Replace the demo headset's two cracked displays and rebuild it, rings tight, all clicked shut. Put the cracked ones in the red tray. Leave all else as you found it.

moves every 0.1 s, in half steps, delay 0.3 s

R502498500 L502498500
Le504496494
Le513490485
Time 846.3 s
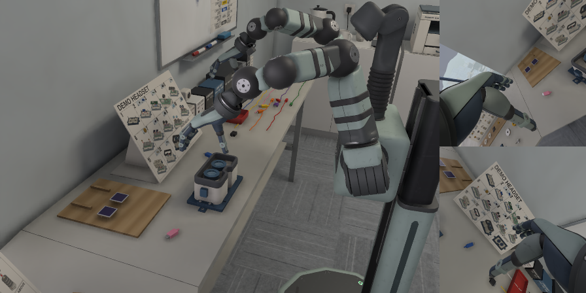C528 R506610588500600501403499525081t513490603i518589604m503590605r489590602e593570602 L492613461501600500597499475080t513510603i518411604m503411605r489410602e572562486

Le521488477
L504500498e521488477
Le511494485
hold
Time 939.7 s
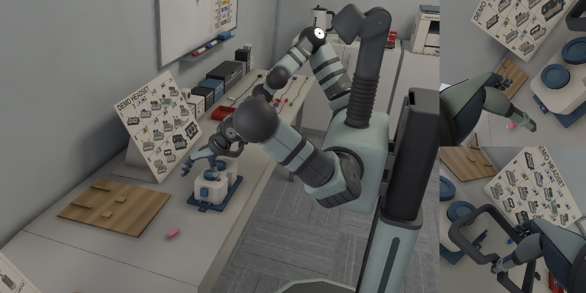C528 R511655557500600500407500536074t512495605i518581606m504582605r489582602e579575589 L488658498500600499593499464080t513511603i517411604m503410605r489410602e519581433

R467500419 L473496420500500498500
R471502430 L478496437
R479516453 L486496456500500500500
R489530474 L493496473
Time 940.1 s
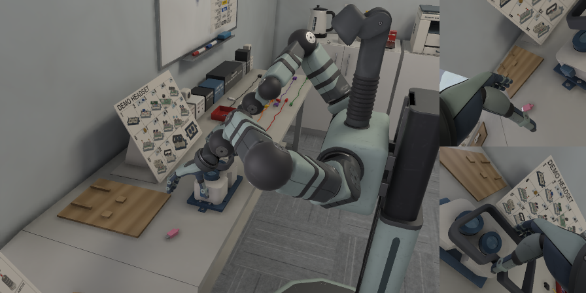C528 R502656536501600500407501537074t512495605i518581606m504582605r489582602e567574571 L480658477502600500593499464080t513511603i517411604m503410605r489410602e524593409

R496530491e476522492 L498498488
R500522500
R502510502t500528502i500482501m500491500r500495501
hold
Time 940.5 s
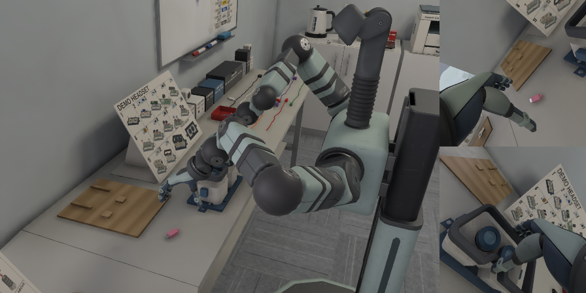C528 R498660527501600500407501537074t512495605i518581606m504582605r489582602e561576560 L477658468502600501593498464080t513511603i517411604m503410605r489410602e527600400

hold
hold
hold
hold
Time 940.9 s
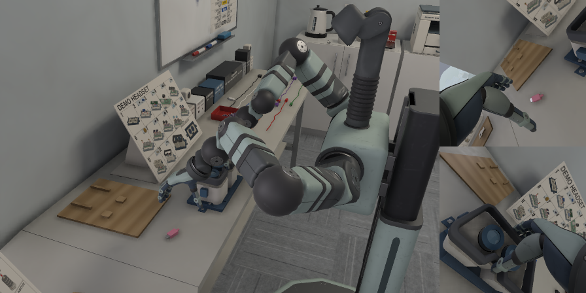C528 R498662527500600500407500537074t512495605i518581606m503582605r489582603e559578560 L477658468502600500593498464080t513511603i517411604m503410605r489410602e528600400

hold
R503500504 L505496503
R503500506
L503496504
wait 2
R504502501500498500500
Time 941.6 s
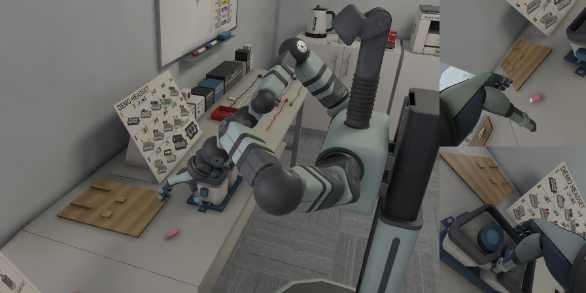C528 R498662527500600500407500537074t512495605i518581606m504582605r489582603e559578561 L477658468502600500593498464080t513511603i517411604m503410605r489410602e528600400

R504506501502496498500
R502506502
R502506502
R502506502
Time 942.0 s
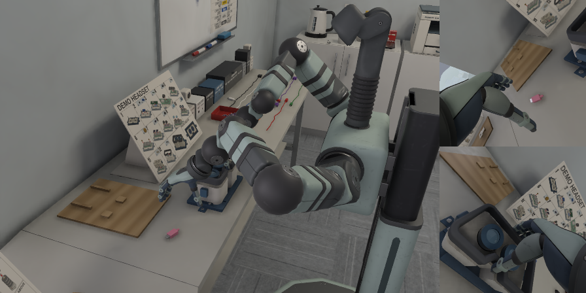C528 R498662527500600500407500536074t512495605i518581606m504582605r489582603e559578561 L477657468502600500593498464080t513511603i517411604m503410605r489410602e528600400

R502506502
R504510501
R504514501 L502500502
R504520501t500527502i499482501r501496500
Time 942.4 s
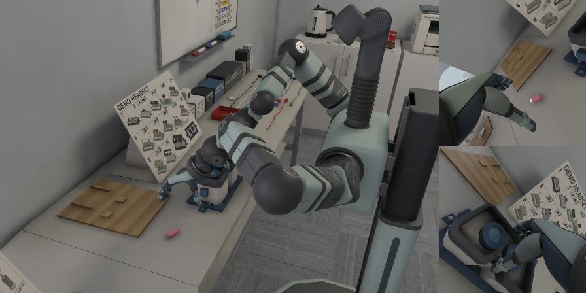C528 R498664528501600501406501535074t512495605i518581606m504582605r489582603e558579561 L477657468502600500593498464080t513511603i517411604m503410605r489410602e528600400

R506524501
R506528501t501531502
R508530501
R508530501
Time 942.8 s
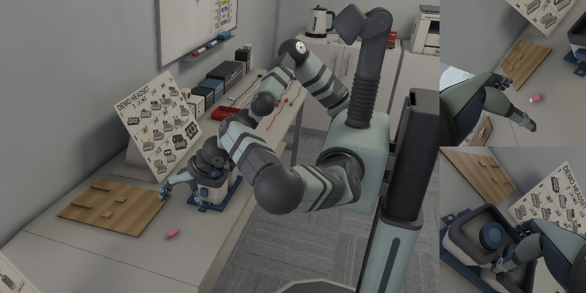C528 R498665527500600501406500535074t512494605i518581606m503581605r489582602e557579560 L477657468502600500593498464080t513511603i517411604m503410605r489410602e527600400

hold
hold
R507522503
R505514503
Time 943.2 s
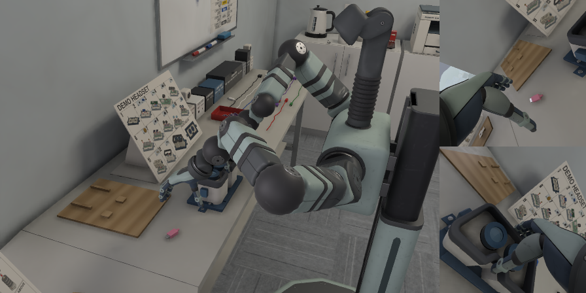C528 R498665527499600501406499535074t512494605i517581605m503582605r490582602e557580560 L478657468502600500593498464080t513511603i517411604m503410605r489410602e527600401

R503506504
R503500504
R503496504
R503494504
R500492502
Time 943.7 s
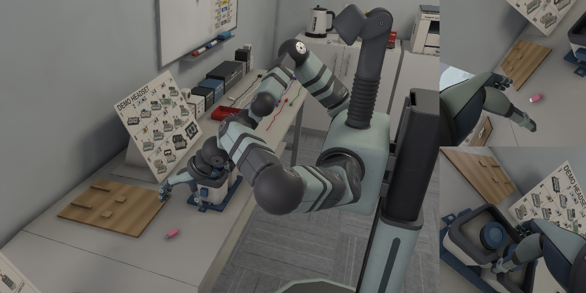C528 R498665527501600501406500535074t512494605i517581606m503581605r490582602e558579560 L477658468502600500593498464080t513511603i517411604m503410605r489410602e527600401

hold
hold
R502496502t500523502i500487501m500494500r500497500
R503498504t500508502i500496501m500498500r500499500
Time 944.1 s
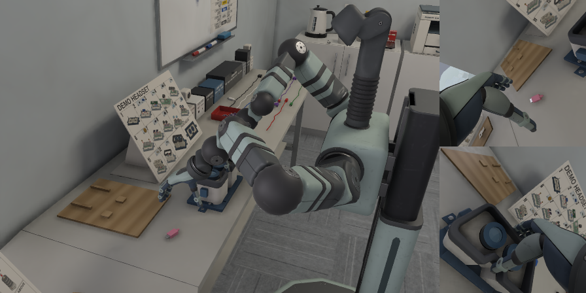C528 R498665527501600501406501535074t513495605i518581606m504581605r490582602e558579560 L477658468502600500593498464080t513511603i517411604m503410605r489410602e528600400

R501500504t500499500i500501500m500501500r500501500
hold
R502500502t500501500m500501500r500501500
R502498502t500501500i500501500m500501500r500502500
Rt500499500i500503500m500503500r500504500
R502492500t499498500i500506499m500507500r500506500
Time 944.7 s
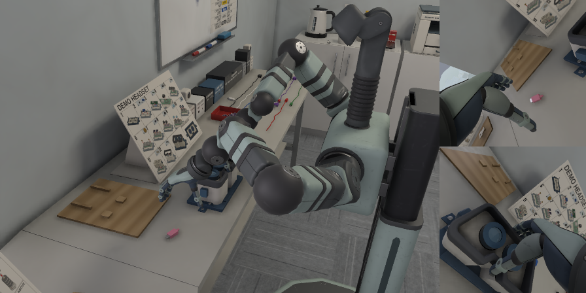C528 R498665528501600501406501535079t513491604i518583605m504583605r490582602e558579561 L477658468502600500593498464080t513511603i517411604m503410605r489410602e528600400

R502480500m500506500r500505500
R504464501
R505450507
R509442515r500501500
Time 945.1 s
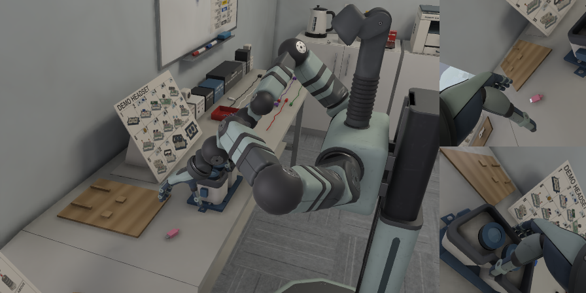C528 R498664528502600501406501535081t513490603i518588605m504588605r490588602e558579560 L477658468502600500593498464080t513511603i517411604m503410605r489410602e528600400

R518444533
R528450554
R535458567e545484565
R537466570
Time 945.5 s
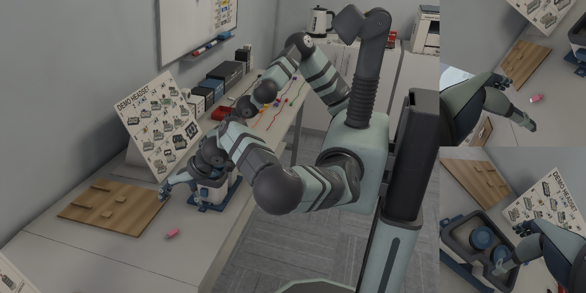C528 R498655529501600501406501535081t512490603i518589604m504590605r490590602e563575562 L477658468502600500593498464080t513511603i517411604m503410605r489410602e528600400

R534474561
R527480548500500500500
R518486533
R512490522
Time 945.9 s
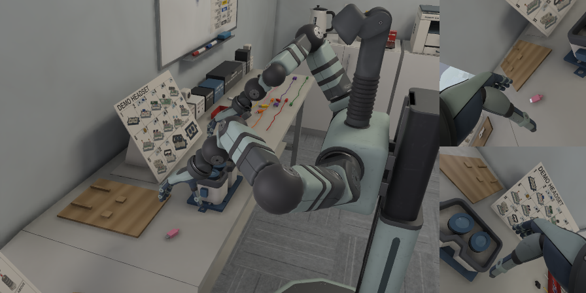C528 R504646542501600501406501535081t512490603i518589604m504590605r490590602e573571575 L477658468502600500593498464080t513511603i517411604m503410605r489410602e527600400

R508494511
hold
hold
hold
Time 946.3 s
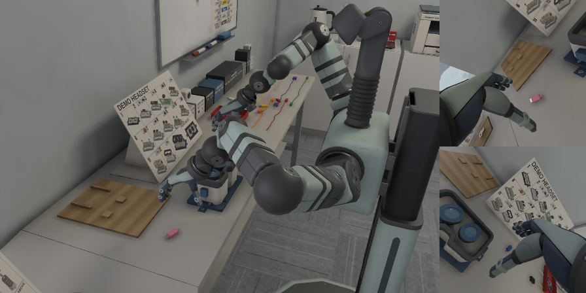C528 R508642550501600501406501535081t512490603i518589604m504590605r490590602e579570581 L477658468502600500593498464080t513511603i517411604m503410605r489410602e528600400

hold
hold
R502500502
hold
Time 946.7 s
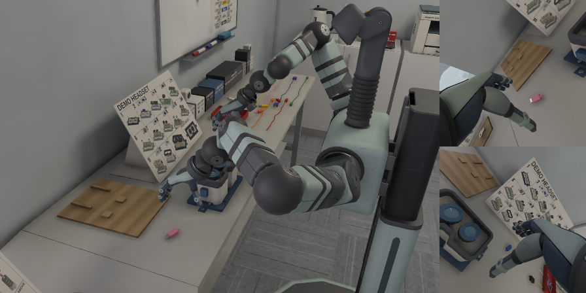C528 R509642550502600501406501535081t512490603i518589604m504590605r490590602e580570581 L477658468502600500593498464080t513511603i517411604m503410605r489410602e528600400

hold
hold
hold
hold
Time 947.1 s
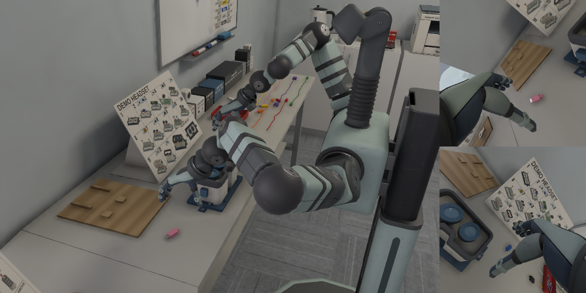C528 R509642550502600501406501535081t512490603i518589604m504590605r490590602e580570581 L477658468502600500593498464080t513511603i517411604m503410605r489410602e527600400

done
